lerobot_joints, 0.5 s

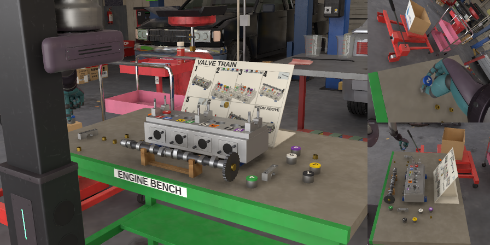R joints -65 71 -8 106 13 -33 11, 323 383 89, 0 0 -100, 76 65 0, 14, tips 15 26 124, 15 67 125, 7 44 67, -9 40 59, -21 39 53. Torso joints 917. Base. Camera -714 -904 499, 78 57 -27, 58 -81 -3
{"j1.pos": -64.9, "j2.pos": 71.4, "j3.pos": -7.6, "j4.pos": 106.2, "j5.pos": 12.5, "j6.pos": -32.6, "j7.pos": 11.1, "grip.pos": 15, "thumb_x.pos": 15.3, "thumb_y.pos": 26.5, "thumb_z.pos": 124.0, "index_x.pos": 14.8, "index_y.pos": 67.1, "index_z.pos": 125.4, "middle_x.pos": 6.6, "middle_y.pos": 43.8, "middle_z.pos": 66.6, "ring_x.pos": -9.4, "ring_y.pos": 40.1, "ring_z.pos": 58.8, "little_x.pos": -20.9, "little_y.pos": 39.2, "little_z.pos": 53.2, "t1.pos": 916.7, "forward.pos": 0.0, "left.pos": 0.0, "turn_left.pos": 0.0}

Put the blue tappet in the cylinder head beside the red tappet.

{"j1.pos": -62.2, "j2.pos": 66.4, "j3.pos": -8.1, "j4.pos": 112.3, "j5.pos": 11.4, "j6.pos": -33.4, "j7.pos": 11.9, "grip.pos": 0, "thumb_x.pos": 15.3, "thumb_y.pos": 37.5, "thumb_z.pos": 122.0, "index_x.pos": 17.1, "index_y.pos": 56.4, "index_z.pos": 122.3, "middle_x.pos": 6.6, "middle_y.pos": 44.8, "middle_z.pos": 62.9, "ring_x.pos": -10.4, "ring_y.pos": 41.9, "ring_z.pos": 56.3, "little_x.pos": -20.8, "little_y.pos": 40.2, "little_z.pos": 51.9, "t1.pos": 916.6, "forward.pos": -0.1, "left.pos": 0.0, "turn_left.pos": 0.0}
